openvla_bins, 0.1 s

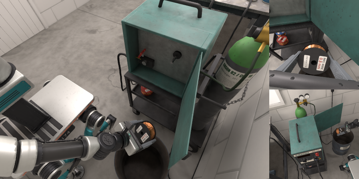R 58 207 717, 61 4 79, 53 72 -45, 100. Camera 1327, -6 -56 -83

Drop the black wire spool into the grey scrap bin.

124 146 133 123 126 136 179
